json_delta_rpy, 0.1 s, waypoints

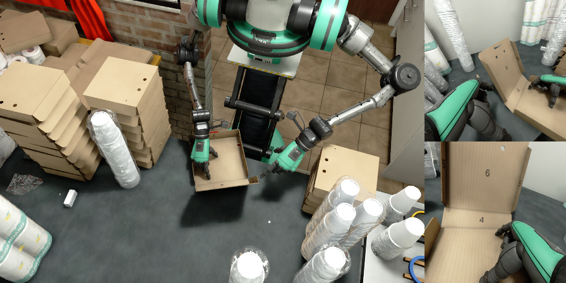R 444 -68 14, 1 34 -94, 100 4 2, 66, tips 14 -13 122, 16 93 127, 6 44 74, -10 40 66, -21 39 60. L 428 151 154, -8 -50 -86, -99 15 0, 72, tips 15 12 123, 15 -106 123, 7 -43 74, -10 -40 66, -21 -39 59. Base. Camera 1053 185 1192, -51 -21 -83, -35 94 -2

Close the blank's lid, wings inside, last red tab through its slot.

{"right": {"position": {"x": 16.6, "y": 6.1, "z": -6.3}, "rotation": {"roll": -0.1, "pitch": 1.3, "yaw": -5.1}, "grip": 0.71, "thumb": {"thumb_x": 0.8, "thumb_y": 0.8, "thumb_z": 0.3}, "index": {"index_x": -1.1, "index_y": 3.7, "index_z": -1.7}, "middle": {"middle_x": 0.0, "middle_y": 0.0, "middle_z": -0.1}, "ring": {"ring_x": -0.1, "ring_y": 0.4, "ring_z": -0.4}, "little": {"little_x": 0.3, "little_y": 0.0, "little_z": -0.3}}, "left": {"position": {"x": 1.4, "y": -0.2, "z": -0.6}, "rotation": {"roll": 0.0, "pitch": 0.2, "yaw": -0.1}, "grip": 0.74, "thumb": {"thumb_x": 0.0, "thumb_y": 0.1, "thumb_z": 0.0}, "index": {"index_x": 0.2, "index_y": 0.6, "index_z": 0.5}, "middle": {"middle_x": 0.0, "middle_y": 0.0, "middle_z": 0.1}, "ring": {"ring_x": -0.1, "ring_y": -0.2, "ring_z": -0.9}, "little": {"little_x": -0.2, "little_y": 0.1, "little_z": -0.6}}, "base": {"forward": 0.2, "left": 0.0, "turn_left": 0.0}}
